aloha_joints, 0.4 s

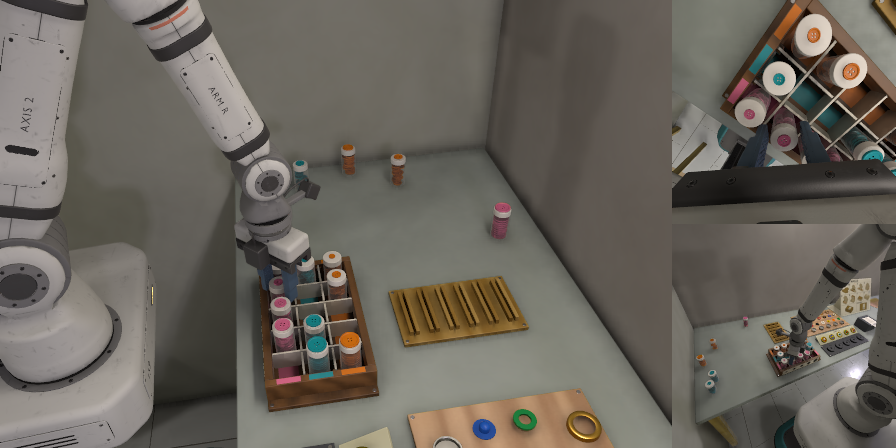R joints -11 19 142 0 19 -29, 376 63 54, 1 0 -100, 65 -76 0, 39. Torso joints 464. Base. Camera 347 -622 704, 14 78 -61, 97 -22 -5
[-0.196, 0.323, 2.482, 0.001, 0.330, -0.511, 0.36, 0.464, 0.000, 0.000, 0.000]

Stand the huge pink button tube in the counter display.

[-0.196, 0.250, 2.474, 0.002, 0.411, -0.511, 0.36, 0.464, 0.000, 0.000, 0.000]
